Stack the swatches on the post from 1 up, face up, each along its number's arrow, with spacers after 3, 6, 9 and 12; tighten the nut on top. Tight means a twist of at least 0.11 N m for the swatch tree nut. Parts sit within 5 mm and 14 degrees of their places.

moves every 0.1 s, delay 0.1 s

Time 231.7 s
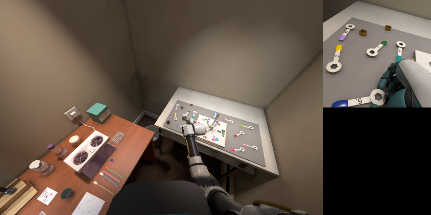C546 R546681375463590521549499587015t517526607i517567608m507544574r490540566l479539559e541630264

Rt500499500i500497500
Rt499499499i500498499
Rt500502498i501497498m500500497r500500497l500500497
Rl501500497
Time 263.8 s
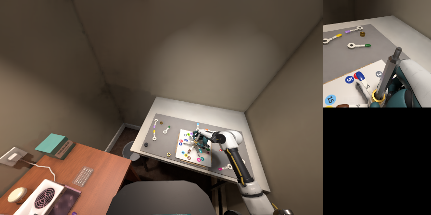C546 R553663331460590485464500593013t518527606i518566608m506544564r490542558l478541553e583625237

Rt499497500m500500506r500497504l501498504
R500495500m500500506r500498503l500500503
R503489501t500501500r500500502l500500503
R510481504r500500502
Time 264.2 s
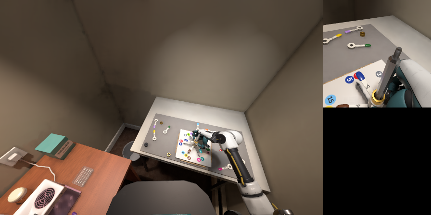C546 R553663331460590485464500593022t517521606i517572608m506544571r490539562l479539556e583625237

R518475508l501499502
R520475518500497499500r500500502
R515480532500492499500
R498488543500487499500r500501501
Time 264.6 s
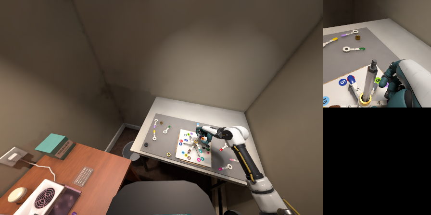C545 R559655335461591484463500593021t517522606i517572608m506544574r490539565l479539559e591620241

R478497546500486500500r500501501
R459504539499486500500
R450509528500488499500
R446510519500489499500
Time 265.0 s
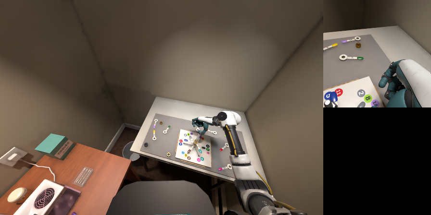C546 R553654350464590477448501585021t517522606i517572608m506544574r490540566l479539559e576623263

R445512513501490499500
R444513510500490500500
R444516508500491500500
R445518507500491500500
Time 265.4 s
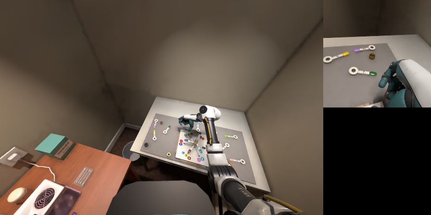C546 R533659356468591472436501577021t517522606i517572608m506544574r490540566l479539559e555624274

R446522506501491500500
R452524504501491500500
R459525503501492500500
R469524502501493500500
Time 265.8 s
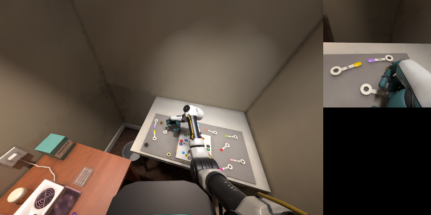C546 R514667358471590468427501569021t517522606i517572608m506544574r490540566l479539559e540621280

R479521500501495500500
R489514499501497500500
R495506499
hold
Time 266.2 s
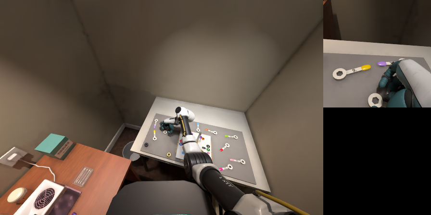C546 R505676359473590467422500563021t517522606i517572608m506544574r490540566l479539559e535618284

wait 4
R499498499
hold
hold
R499503498
R499507498
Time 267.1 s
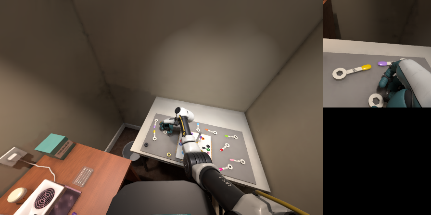C546 R504676359473591467422500563021t517522606i517572608m506544574r490540566l479539559e534618284

R500510498
R500510499t501505500i501495500
R500507499
R499503500i500495500
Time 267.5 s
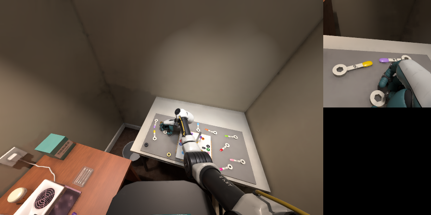C546 R505680358473591467422500563019t517523606i517571608m506544574r490540566l479539559e535617284

Rt500502500i500495500
R499499499t499497500i500498500
Rt499499499i500499499r500500499
Rt500501499i501498498m500500497r500500497l500500498
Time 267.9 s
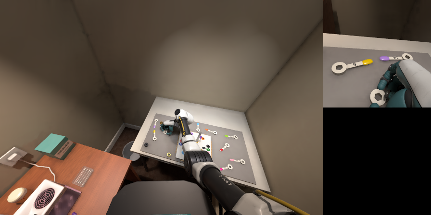C546 R504681359473591467422500563014t517526606i517566608m506544574r490540566l479539559e535617285

R499499499500499500500
Rt500503499i500496499m500500497r500500497l501500497
Rt500503500m500500497r500500497
Rm500500497l501501498
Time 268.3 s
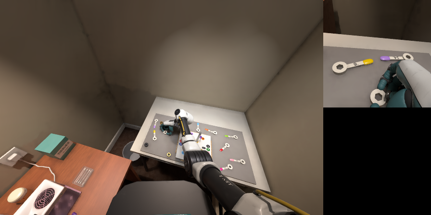C546 R504681358474591467422500562013t517526606i518565607m506544571r490540563l479539557e535617285

R500496499i501496499m500500497r500500497l500500498
R499493499t500502499m500500497l500500498
R499487499m500500497r500501498l500500498
R499480499500501500500
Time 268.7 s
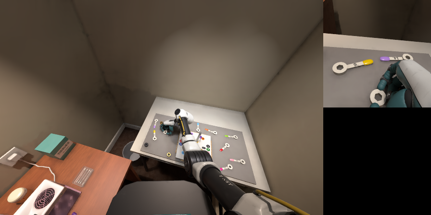C546 R505681358474591467422500562013t517527607i518565608m506544567r490540560l479539554e535617285

R503472498500504500500
R508466496500510500500m500501499r499501499l500501499
R515461493500516500500
R522459490500520499500
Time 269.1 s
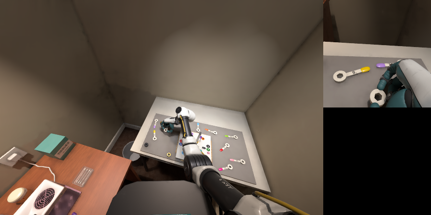C546 R506671358472591469425500566013t517527606i518566608m506544565r490541559l479540553e535620280

R527457487500522499500r500501499l500501499
R530458485500522499500
R532458483500522500500
R533459482500522500500
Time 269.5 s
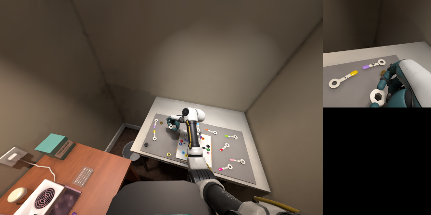C546 R515656355465591478446500584013t518527606i518566608m506545564r490542558l478541552e538627268

R534460481500522500500
R534461481500522499500
R534463480500522499500
R533465480500522499500
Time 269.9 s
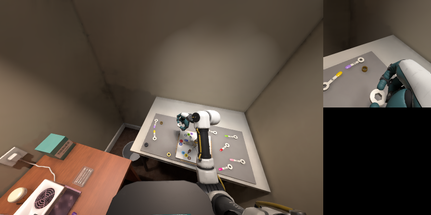C546 R528641348461591489473499596013t518527606i518566608m506545564r490542557l478541552e546631259

R532469479500521499500
R531472480501521500500
R530479479500522500500
R527487479500522500500
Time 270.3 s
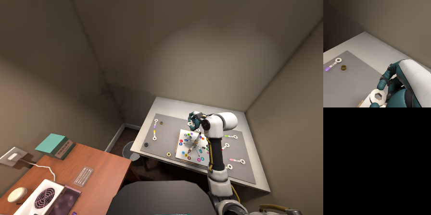C546 R541629341460592502501499600013t518527606i518566608m506545564r490542557l478541552e556632251

R523497480500520501500
R519507483500518501500
R514512487499515502500
R509514491499512502500
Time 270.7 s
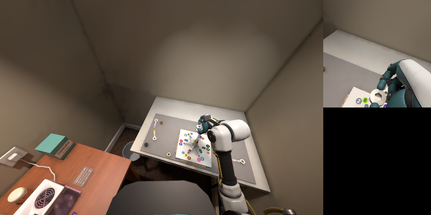C546 R551627335461591513528499596013t518527606i518566608m506545564r490542557l478541552e564632241

R505510495499508501500
hold
hold
hold
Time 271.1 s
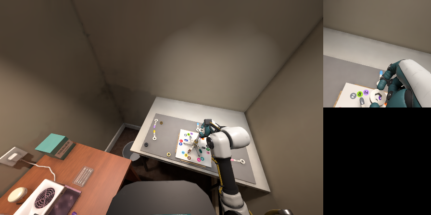C545 R553632332461591516539500592013t518527606i518566608m506545564r490542557l478541552e563633235

R499499500
R499500500
R498505500
R498511500499500501500
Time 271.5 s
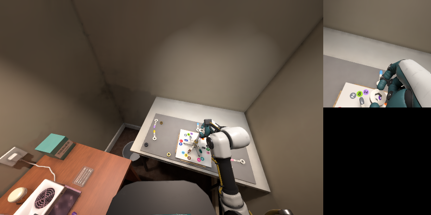C546 R554632332461591516539500592013t518527606i518566608m506545564r490542557l478541552e563633234

R498513500
R498512500
R498510500
R498510500
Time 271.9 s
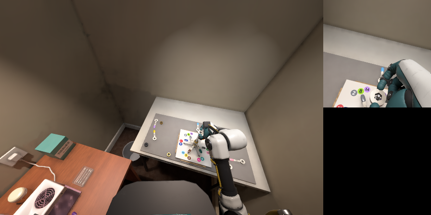C546 R553637332460590515539502592013t518527606i518566608m506545564r490542557l478541552e562633232

R499514500
R499520500
R499528500
R499534500
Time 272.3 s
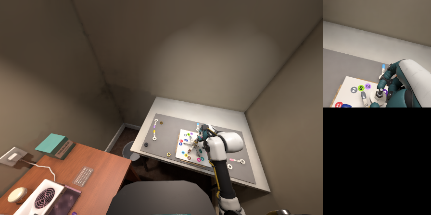C546 R553643332460590515539502592013t518527606i518566608m506545564r490542557l478541552e561633229

R499535500
R498531500
R498524500
R499517500i500497499
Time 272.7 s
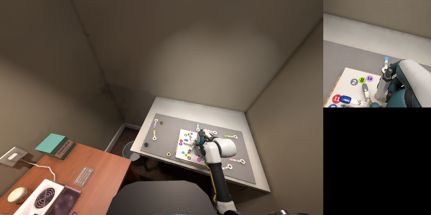C546 R553656332460590515539502592013t517527606i518566608m506545564r490542557l478541552e558633225

R499510500t500501500i500499500
R499504500t500499500i500501500
Rt500496500i500503500
Rt500494501i500505500
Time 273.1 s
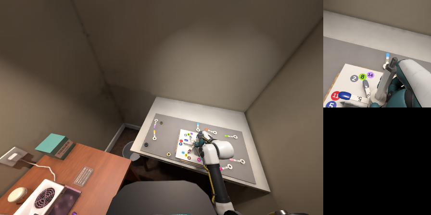C545 R553660332460590515539502592014t517527606i518567608m506545564r490542557l478541552e557633224

Rt499495500i499506500m500499504r500499504l500500502
R499499501t499498500i499504500m500500506l501498505
Ri499501499m500500506l500499504
R500495500m500500506r500500502
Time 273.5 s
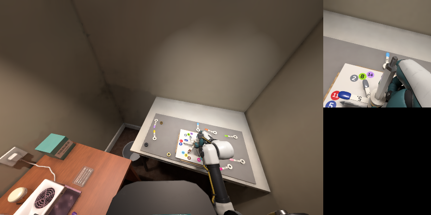C546 R553660332460590515539502592022t517521607i517573608m506544569r490541561l478540555e557633224

R503488498i500499500r500500502l500500502
R511480495501500499500r500500502
R520473491r500500502
R532475493501500498500r500500502l500500501
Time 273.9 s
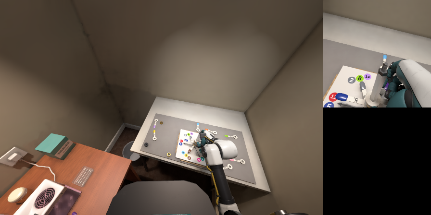C546 R556655331461591516539501592021t516522607i517572608m506544574r490541563l478540558e560632223

R544484501499500498500r500500502
R552496512498500497500l501500501
R554505519r500499501
R554511522498501499500m500500501
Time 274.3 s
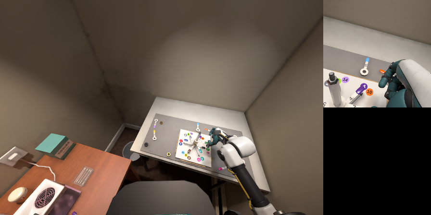C545 R573651332463592515539501592021t516522607i517572608m506544574r490541565l478540559e588620222

R554514522l500499501
R554515521499502499500
R554515519500502499500
R554516518501503500500
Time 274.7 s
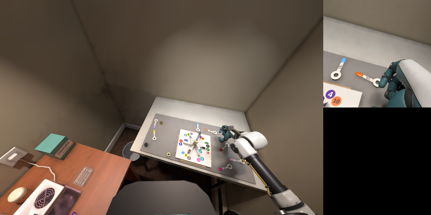C546 R593657340464592514540502591021t516522607i517572608m506544575r490540566l479539560e602610229

R555517517501503500500
R555518515501503500500
R554519514501503500500
R550522511502503500500
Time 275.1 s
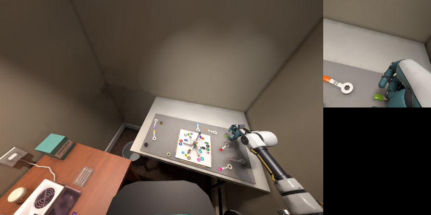C546 R615664347464592515543502590021t516522607i517572608m506544575r490540566l478539560e605607237

R542525509502503500500
R532525506502503500500
R520522503502503501500
R510515501
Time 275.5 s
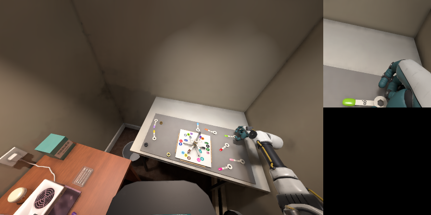C546 R630673350463591519547500588021t516522607i517572608m506544575r490540566l478539560e602609248

R503507500
hold
hold
R499498499
R499499499
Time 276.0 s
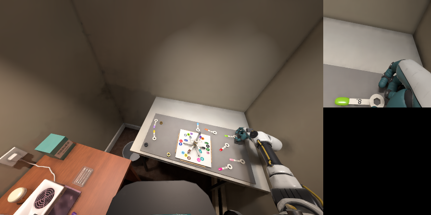C546 R632677351463591520548500588021t516522607i517572608m506544575r490540566l478539560e600609252

R499502499
R499506499
R499509498
R499509498500501499500t501505500i501495500
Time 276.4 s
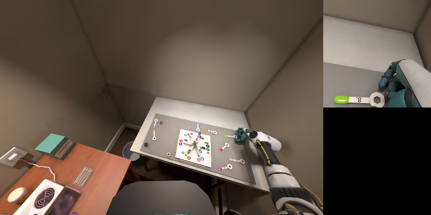C546 R633679350463591520548500588021t516522607i517572608m506544575r490540566l478539560e599610253

R499506499
Ri501495500
Rt500502500i500495500
R499499499t500498500i500499500
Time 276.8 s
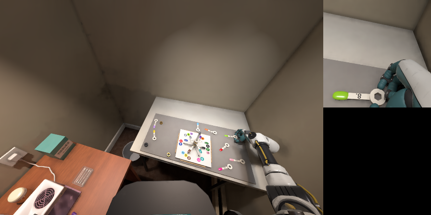C546 R633681350464591521548499588014t517526607i518567608m506544575r490540566l478539560e598611254

Rt500500499i500498499m500500498r500501499l500500499
Rt500502498i501497498m500500497r500500497l501500497
Rt500503499m500500497
Ri501497499m500500497r500500497l501501497
